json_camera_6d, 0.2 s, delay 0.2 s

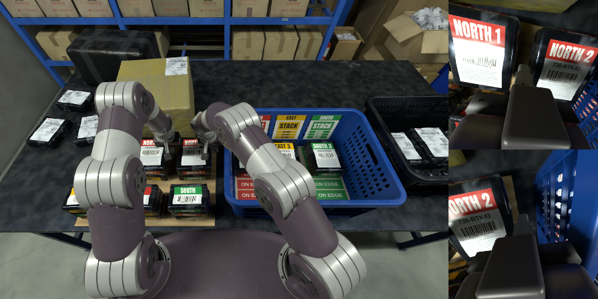R -39 -4 914, 17 38 91, 98 -13 -13, 0. L -230 -2 907, -6 39 92, 100 1 6, 0. Base. Head 0 55. Camera 891, 0 -57 -82
{"right": {"position": [-0.039, -0.004, 0.914], "rotation": [-0.070, -0.914, 0.399, 0.983, -0.131, -0.128], "gripper": 0.000}, "left": {"position": [-0.230, -0.002, 0.907], "rotation": [-0.013, -0.923, 0.385, 0.998, 0.011, 0.060], "gripper": 0.000}, "base": [0.000, 0.000, 0.000], "head": [0.002, 0.963]}

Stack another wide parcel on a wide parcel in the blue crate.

{"right": {"position": [-0.044, 0.015, 0.942], "rotation": [-0.070, -0.917, 0.392, 0.983, -0.131, -0.130], "gripper": 0.000}, "left": {"position": [-0.224, 0.015, 0.935], "rotation": [-0.013, -0.924, 0.383, 0.998, 0.012, 0.063], "gripper": 0.000}, "base": [0.000, 0.000, 0.000], "head": [0.001, 0.963]}
